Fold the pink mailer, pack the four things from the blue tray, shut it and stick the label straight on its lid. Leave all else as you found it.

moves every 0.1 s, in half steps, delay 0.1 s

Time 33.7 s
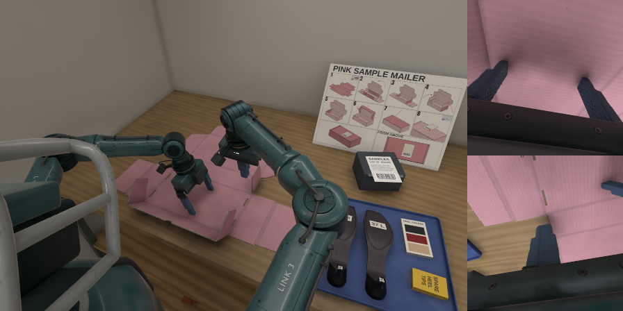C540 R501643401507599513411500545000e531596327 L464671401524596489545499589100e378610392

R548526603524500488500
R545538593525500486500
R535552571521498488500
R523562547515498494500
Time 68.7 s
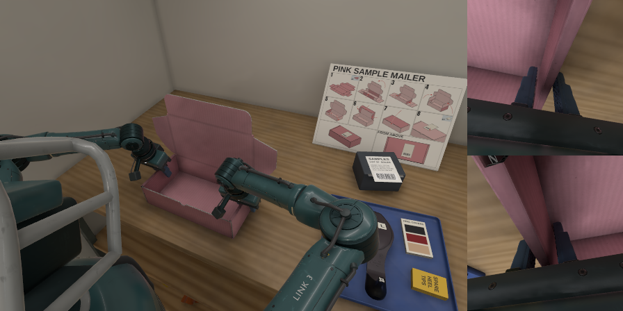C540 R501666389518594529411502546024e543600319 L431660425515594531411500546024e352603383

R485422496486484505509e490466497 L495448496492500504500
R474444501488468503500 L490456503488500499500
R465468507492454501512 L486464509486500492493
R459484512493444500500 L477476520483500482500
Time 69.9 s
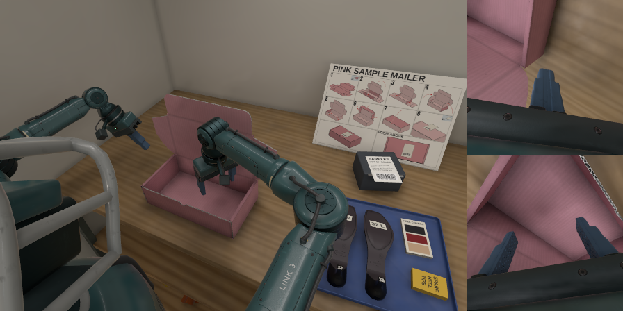C540 R477649395491598518417503444083e531599328 L418641436551586498422548540000e344607379

R449536525504442505508e467532525 L507500550488500479500e541504525
R461550519504454505500e472532521 L516500549490500480500
R473566513503468502500 L523500547492500481500
R485576506502484501500 L531502538492500484500
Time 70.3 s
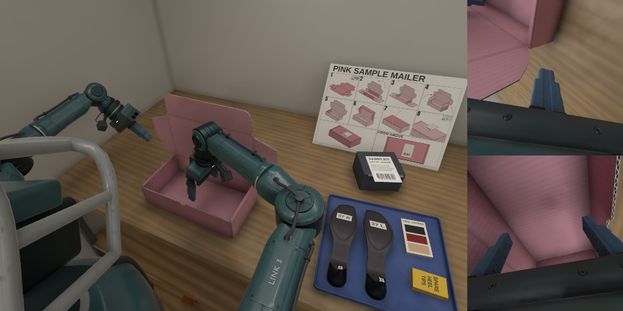C540 R467657400480597514448502415100e524607333 L419640447565575490432564536000e353608384

R496576502 L539500529492498487500
R500562500 L542502511496498489500
R500542500 L539502494498500493500
R500530500 L531502478498500496500
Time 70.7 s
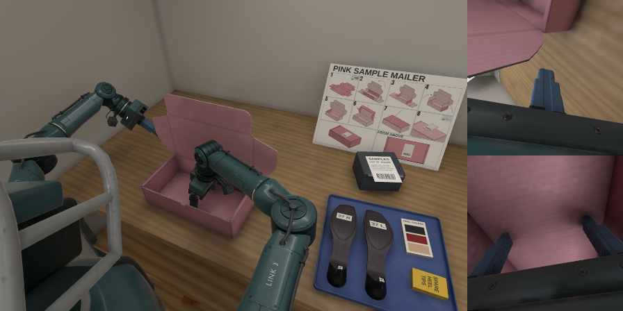C540 R465671401479597513454502411100e523615334 L427641452573567486439573532000e364611389

R500534500 L521504468
R500534500 L504504458e447496478
R500534500502500497500 L490502453e440496473
L487502448502498501500e437496468
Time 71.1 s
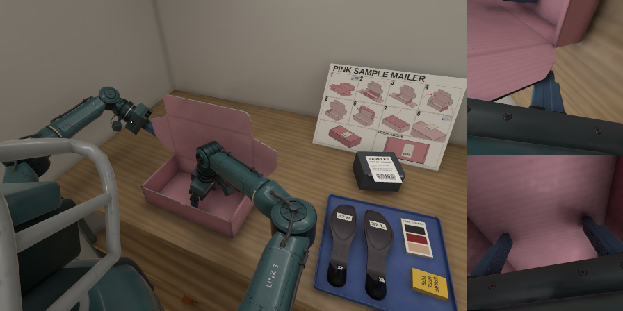C540 R465672401477597513454501411099e523616335 L432641447574566486440574531000e357611387

L492504447506496505500
L508502446513494510500
L520500450519490514500
L531500458532486521500
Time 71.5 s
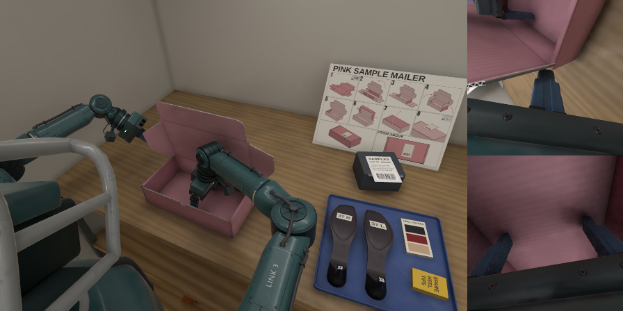C540 R465672401477597513454501411099e523616334 L430641434572569493436569533000e345610380

L538502469541484525500
L547504480549484529500
L550504493552486531500
L552502504550490530500
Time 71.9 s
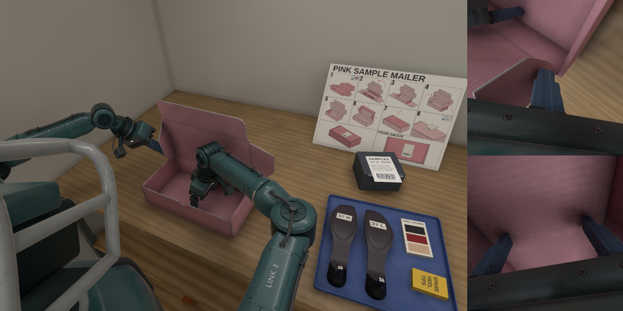C540 R465672401477597513454501411099e523616335 L437641427557579524421545541000e342606377

L550502517544492525500
L541502525532496517500e552472524
L530502527522498511500
L518500523511498506500
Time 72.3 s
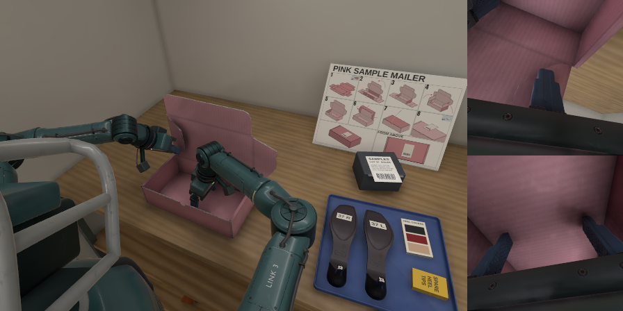C540 R465672401477597513454501411099e523616334 L447641429540575552412516545000e352599382

L511502516
L504502511
hold
hold
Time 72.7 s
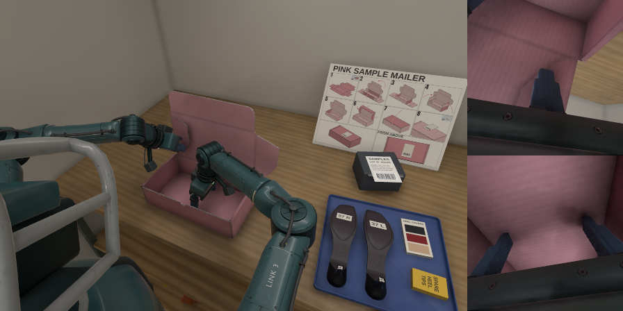C540 R465672401477597513454501411099e523616334 L450641432538574556412511545000e356598384

hold
L498504493497500500500
L491504478495502504500
L485502456488506509500
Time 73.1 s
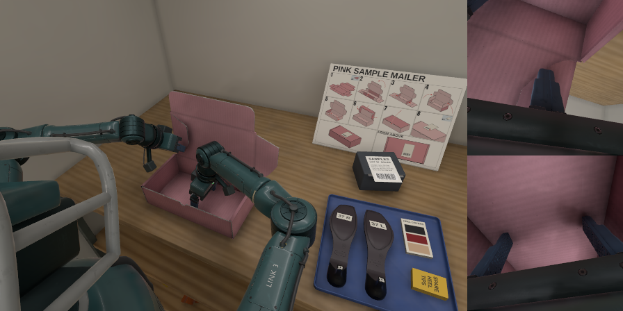C540 R465672401477597513454501411099e523616335 L449641430538574555412512545000e356598384

R500532500 L478502439484514515512
R500518500 L474500431479526522500
R500496500 L473500433478536526525
R500458500 L481502448484546525500e493488492
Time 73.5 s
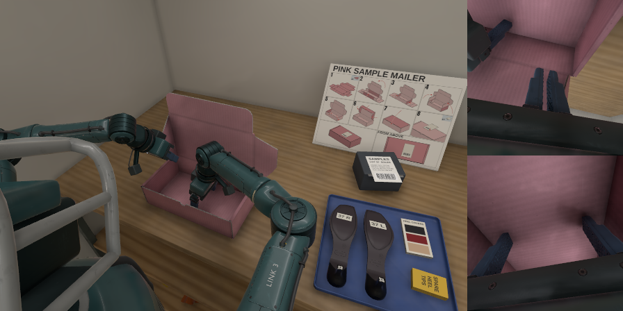C540 R465672401478597512454501411099e523616335 L444641417534585540417507556012e352597381

R502416501503502500496 L489502464489552522522
R511404496502506501500e509446492 L497502478493554520500
R520416490500514503488e519448484 L501504486497556518519
R537440480498528506500 L503504490498558516500
